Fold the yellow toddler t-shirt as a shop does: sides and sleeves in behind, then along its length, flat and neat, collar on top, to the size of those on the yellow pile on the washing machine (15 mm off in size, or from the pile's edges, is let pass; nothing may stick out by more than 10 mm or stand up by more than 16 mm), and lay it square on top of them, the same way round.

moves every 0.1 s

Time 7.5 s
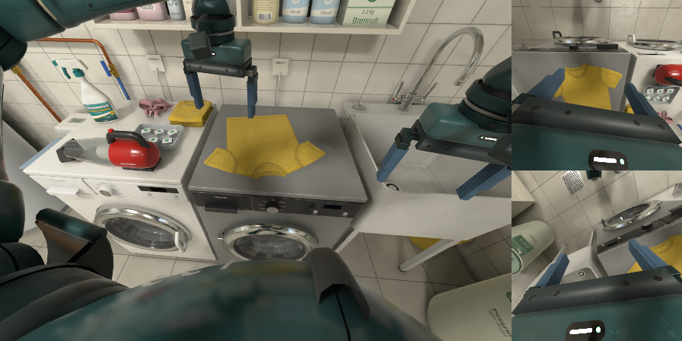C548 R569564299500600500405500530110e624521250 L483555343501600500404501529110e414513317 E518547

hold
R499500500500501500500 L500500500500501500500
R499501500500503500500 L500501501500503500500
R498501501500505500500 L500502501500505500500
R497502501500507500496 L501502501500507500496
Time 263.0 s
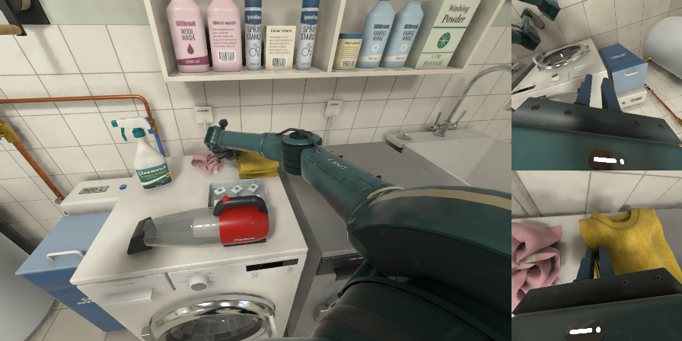C536 R481607426523570568593463507008e525556342 L408557267487598514407483532019e380515195 E462536

hold
R500501500500500500497
hold
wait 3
R500501500499500500507
hold
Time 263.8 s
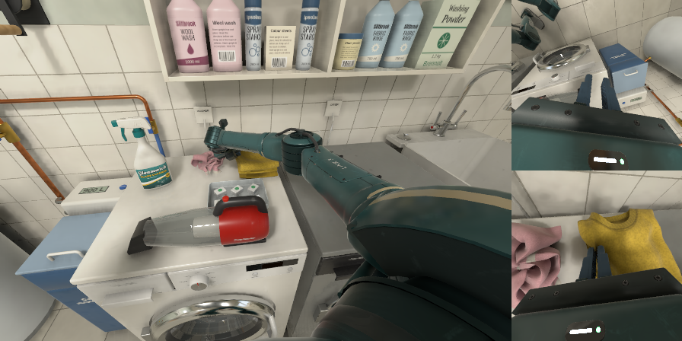C536 R481607426523570568593463507005e525556342 L408557267487598514407483532019e380515195 E462536

R499499501
R499498501
R499497501
R499498501
R499498501
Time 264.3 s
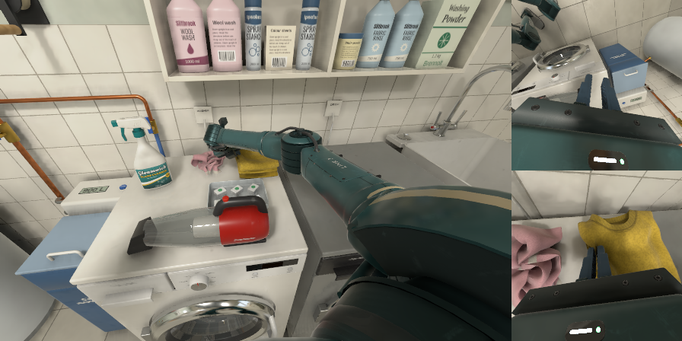C536 R481606426523570568593463507005e525556342 L408557267487598514407483532019e380515194 E462536

R499499502
R500499503
R500500503
R500500504
R500500504
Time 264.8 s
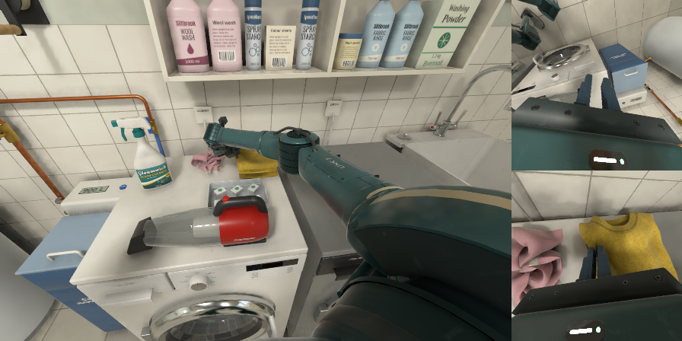C536 R481606428523570568593463507005e523556341 L408557267487598514407483532019e380515194 E462536

R500500503
R499500502
hold
R500500501
hold
hold
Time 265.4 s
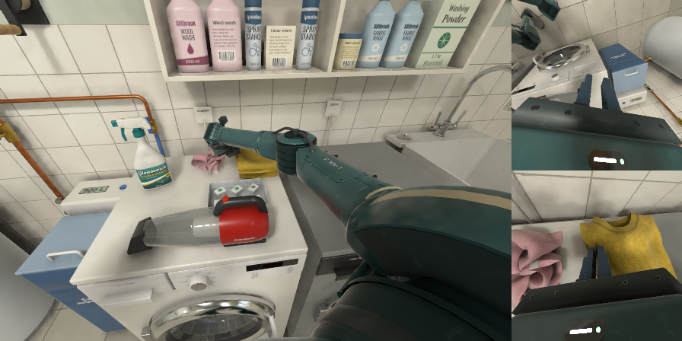C536 R481605429523570568593463507005e522556341 L408557267487598514407483532019e380515194 E462536

R500500500
hold
R500500500500500500490
R500501500501500500500
R500502500
R500503500
R500503500500500500510
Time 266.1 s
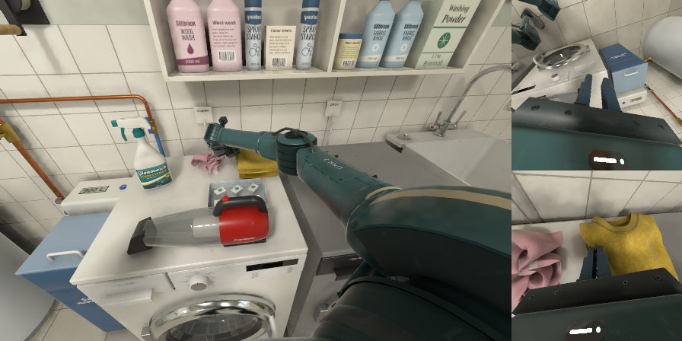C536 R481606429523569568593463506004e522556341 L408557267487598514407483532019e380515194 E462536

R498503500500500500507
R497502500500500500507
R497501500499499503500
R498501500498499505507
R498500500498500506500
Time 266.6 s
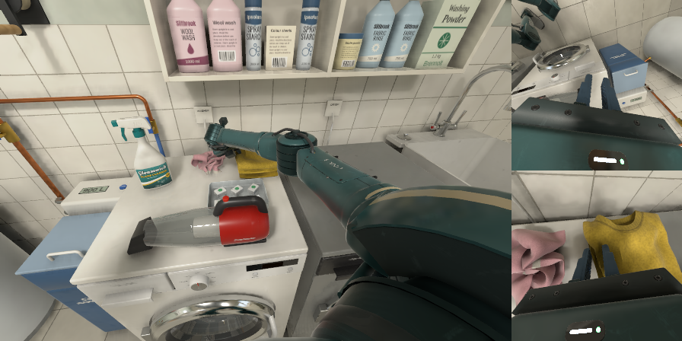C536 R480607429520571568594466507021e523556341 L408557267487598514407483532019e380515195 E462536

R496500499498500506500
R497499500
hold
hold
hold
R499498499
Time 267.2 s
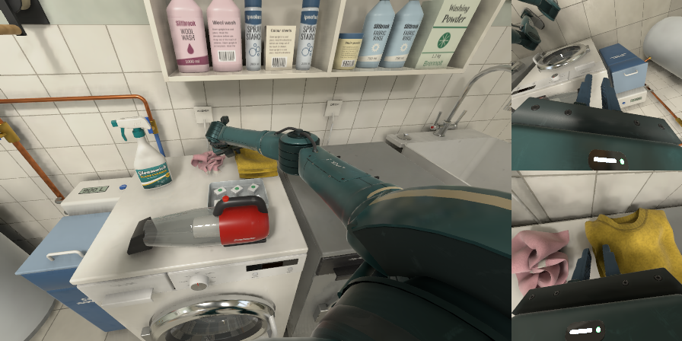C536 R478607429516573566596472508022e523556341 L408557267487598514407483532019e380515194 E462536

R498495499499500501500
R498492498
R498489498499500501504
R498487498499500502500
R499486498499500502504
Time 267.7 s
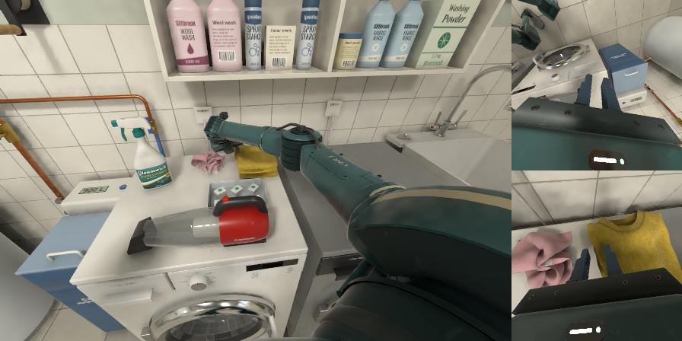C536 R477602427514575565596474509026e525554342 L408557267487598514407483532019e380515194 E462536

R500489497499500502500
R501491497499500503506
R503491498499500504500
R505491498499500504509
R508492499499500504500
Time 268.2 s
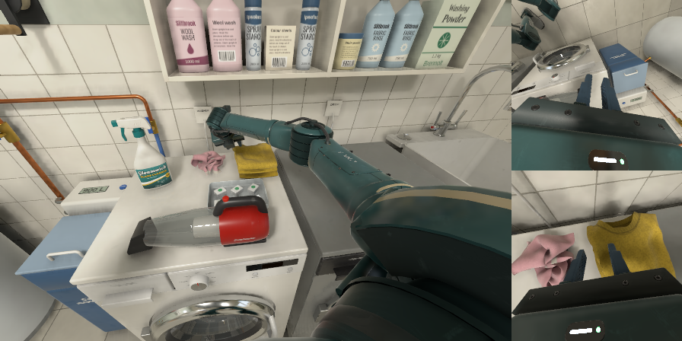C536 R478596426510576564597480509045e530551343 L408557267487598514407483532019e380515194 E462536

R509494499499499504511
R511494499500499504500
R514494499500499505514
R516495500499499505500
R518496501499499505518
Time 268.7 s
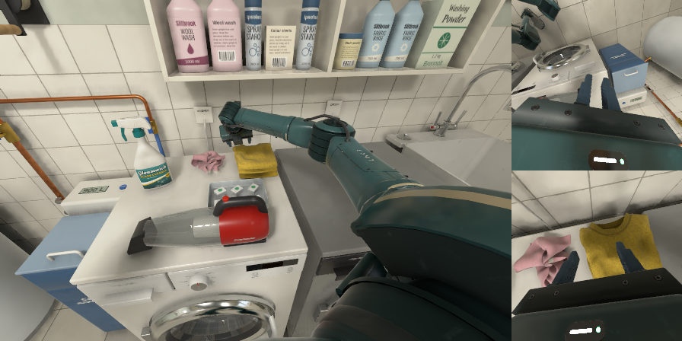C536 R485593426502577564599488511068e542551344 L408557267487598514407483532019e380515194 E462536

R519496501500499506500
R521497501500498506517
R520498501500498505500
R518499501500499505508
R514500501500499504500
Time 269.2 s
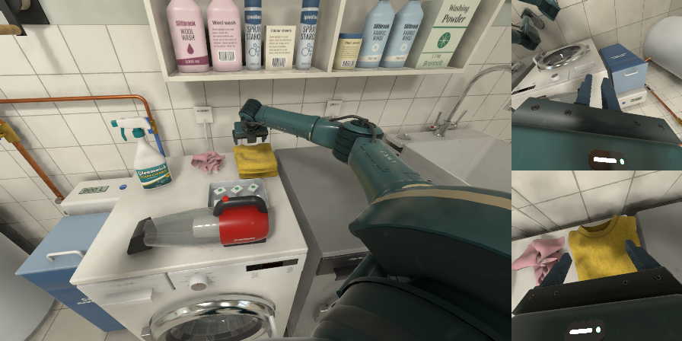C536 R495591426493577564599498513099e556551343 L408557267487598514407483532019e380515194 E462536

R510500501500499503500
R505500500
hold
hold
hold
R501500496
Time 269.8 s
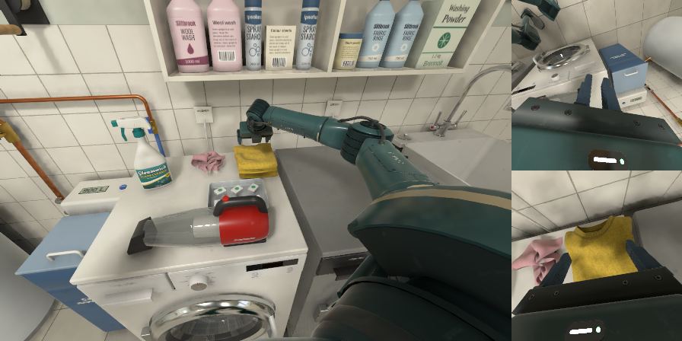C536 R498591426491577564599500514099e559551342 L408557267487598514407483532019e380515194 E462536

R501499491500500500503
R502499486
R503499482
R503500480
R503499481499500500503
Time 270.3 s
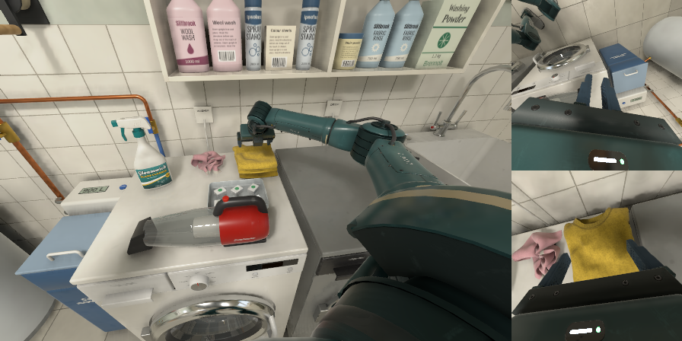C536 R499591420491576564599500514102e565551341 L408557267487598514407483532019e380515194 E462536

R503499481
R502499481500500500500
R502499484
R502499488
R502500494
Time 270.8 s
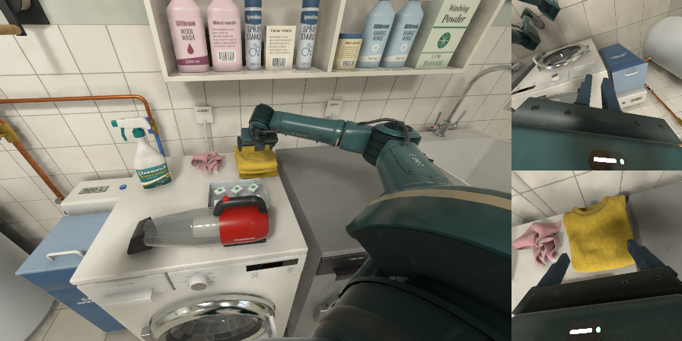C536 R500590410491577564599500514105e571550339 L408557267487598514407483532019e380515194 E462536

hold
hold
R498501502
R497503505499500499494
R496505508498500499500
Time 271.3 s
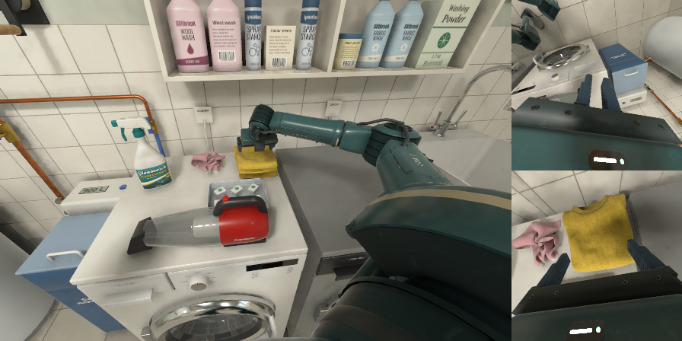C536 R500591410491577563599500514103e570551339 L408557267487598514407483532019e380515195 E462536

R495507510498500500492
R494507511498500500500
R494507511497500500496
R494507511
R494507511498500499495
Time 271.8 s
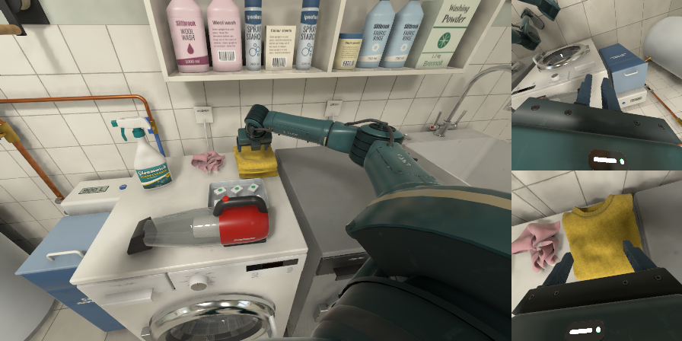C536 R497595416491580560599500514091e563552341 L408557267487598514407483532019e380515194 E462536

R495507511498500499500
R495507511498500499500
R496506508498500500500
R497504505
R499501503
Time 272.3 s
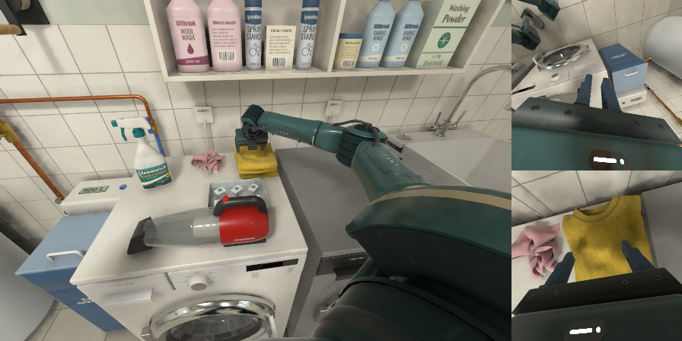C536 R495598421492582557599500514086e557553342 L408557267487598514407483532019e380515194 E462536

R499501501500500500497
hold
R500500500
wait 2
R500501500
R500503500
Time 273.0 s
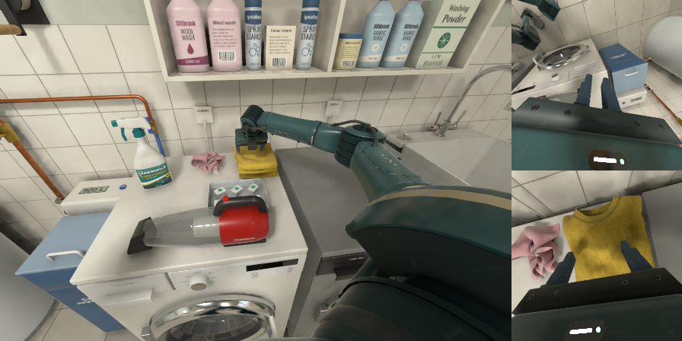C536 R494598421492582557599500514083e556553343 L408557267487598514407483532019e380515194 E462536

R500506500
R500507500
R501506500
R500505500
R500505500
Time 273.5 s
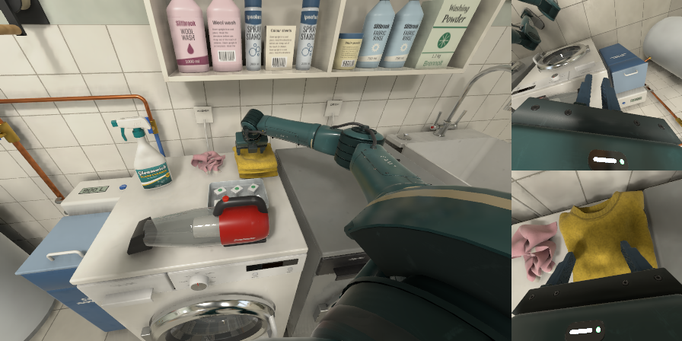C536 R494601421492582557599500514083e556554342 L408557267487598514407483532019e380515194 E462536

R500506500
R500506500
R500506500
R500506500
R501506500
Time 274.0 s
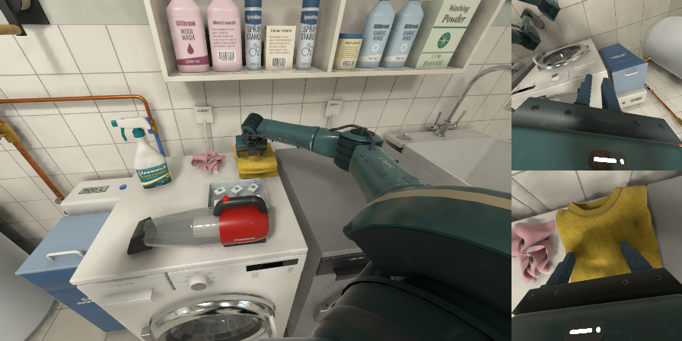C536 R494605421492582557599500514083e556555342 L408557267487598514407483532019e380515194 E462536

R500506500
R500506500
R500507500e500498500
R501507500
R500500500500500500500
